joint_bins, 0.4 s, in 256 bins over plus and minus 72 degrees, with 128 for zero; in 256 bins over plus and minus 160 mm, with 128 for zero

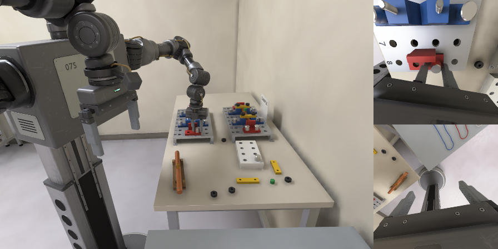R joints 118 27 -82 138 -84 32 -155, 353 -159 389, 0 0 -100, 0 -100 0, 110. L joints 72 88 -109 125 -59 -21 40, 255 501 69, 0 0 -100, 99 17 0, 32. Torso joints 861. Camera 680 -471 611, -40 81 -43, 90 42 -6

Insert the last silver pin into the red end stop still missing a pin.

128 128 128 127 128 128 127 255 136 126 138 132 110 136 139 81 128
